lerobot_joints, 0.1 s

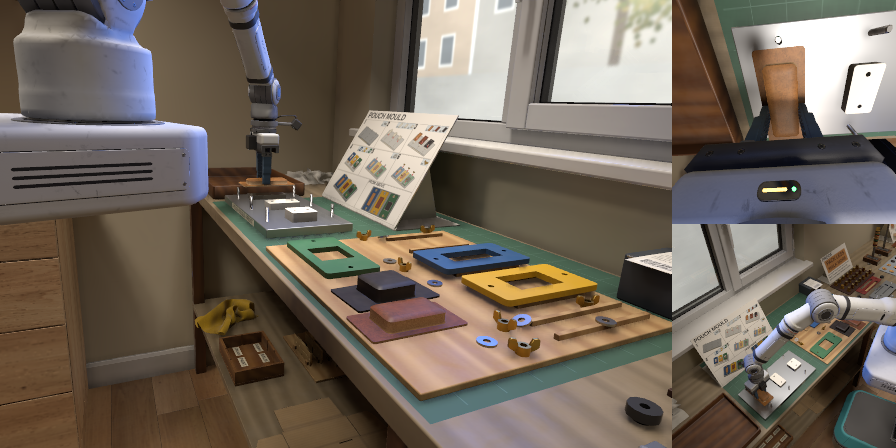R joints -39 64 72 1 43 54, 571 420 77, 0 1 -100, -26 -97 -1, 40. Torso joints 610. Base. Camera -95 -633 270, 64 73 -24, 76 -65 5
{"j1.pos": -39.3, "j2.pos": 63.9, "j3.pos": 72.3, "j4.pos": 0.7, "j5.pos": 43.2, "j6.pos": 53.6, "grip.pos": 36, "t1.pos": 609.6, "forward.pos": 0.0, "left.pos": 0.0, "turn_left.pos": 0.0}

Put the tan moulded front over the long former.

{"j1.pos": -37.8, "j2.pos": 64.3, "j3.pos": 74.3, "j4.pos": 6.6, "j5.pos": 39.0, "j6.pos": 48.0, "grip.pos": 0, "t1.pos": 609.6, "forward.pos": 0.0, "left.pos": 0.0, "turn_left.pos": 0.0}
